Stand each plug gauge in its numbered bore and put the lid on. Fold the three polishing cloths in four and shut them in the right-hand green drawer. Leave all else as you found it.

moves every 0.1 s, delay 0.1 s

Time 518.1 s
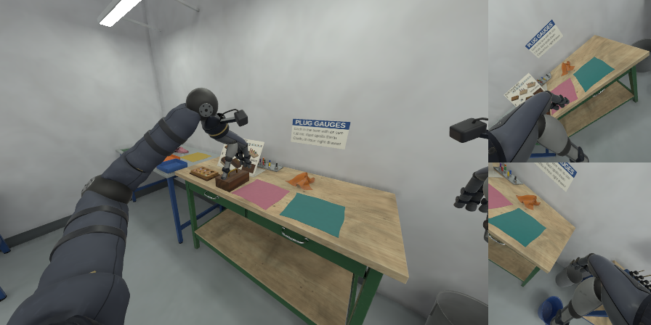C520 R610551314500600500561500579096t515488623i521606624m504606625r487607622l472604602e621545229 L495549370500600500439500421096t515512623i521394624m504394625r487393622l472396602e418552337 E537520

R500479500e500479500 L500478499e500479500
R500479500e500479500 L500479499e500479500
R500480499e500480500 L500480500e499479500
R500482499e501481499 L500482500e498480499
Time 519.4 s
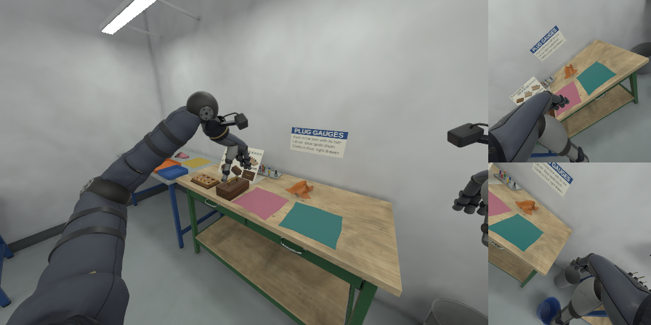C520 R610553314500600500561500579096t515488623i521606624m504606625r487607622l472604602e621545229 L495551370500600500439500421096t515512623i521394624m504394625r487393622l472396602e418551337 E537520

B504500512
B509500526
R499500502 L499500502 B514500541
R498501504 L498501503 B518501553
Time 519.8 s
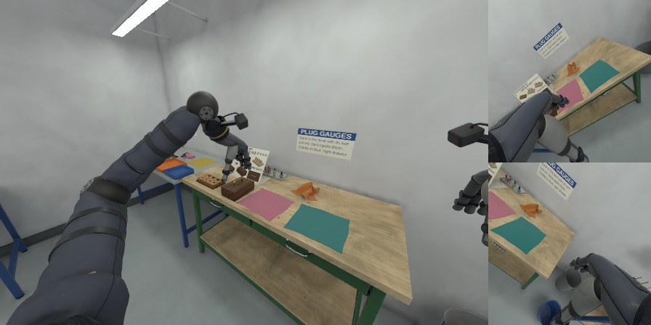C520 R610553314500600500561500579096t515488623i521606624m504606625r487607622l472604602e621545227 L495551370500600500439500421096t515512623i521394624m504394625r487393622l472396602e419551338 E537520

B521501562
B524501568
R499499501 L498500500 B525502573
B526502578
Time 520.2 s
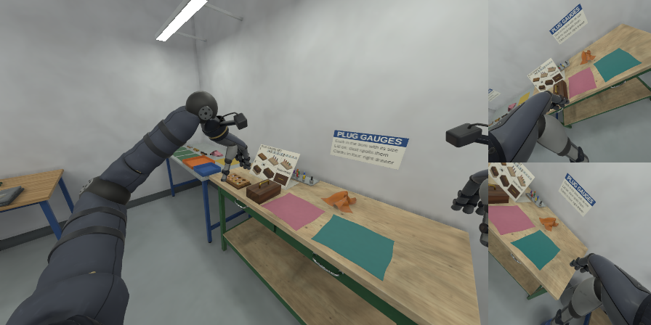C520 R610553314500600500561500579096t515488623i521606624m504606625r487607622l472604602e621545224 L494551370500600500439500421096t515512623i521394624m504394625r487393622l472396602e420551337 E537520

B526502576
B526502572
B524502567
B520501558
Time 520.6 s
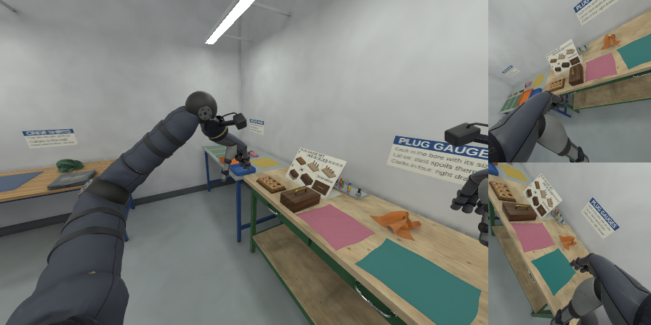C520 R610553314500600500561500579096t515488623i521606624m504606625r487607622l472604602e621544225 L494551370500600500439500421096t515512623i521394624m504394625r487393622l472396602e419552337 E537520

R500499497 B516501547
L500498497 B513501536
L501498497 B508501524
R502500498 B504500510
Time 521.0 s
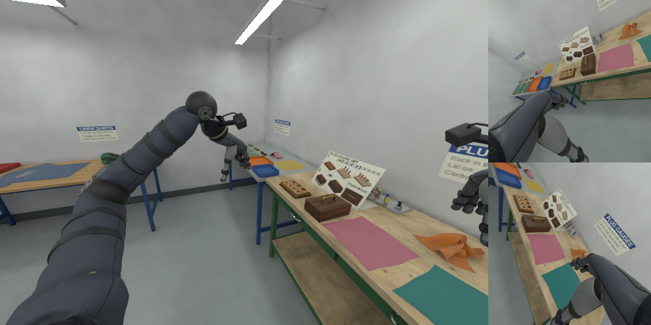C520 R610553314500600500561500579096t515488623i521606624m504606625r487607622l472604602e621544227 L494551370500600500439500421096t515512623i521394624m504394625r487393622l472396602e418552336 E537520

R502500497 L502499498 B504500503
B508500504
B515500507
R501501503 B522501511
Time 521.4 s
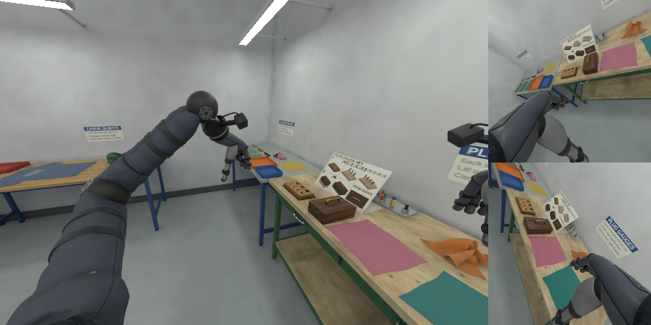C520 R610553314500600500561500579096t515488623i521606624m504606625r487607622l472604602e621545229 L495550370500600500439500421096t515512623i521394624m504394625r487393622l472396602e418552337 E537520

B528501513
B534501515
B540501516
B545501521
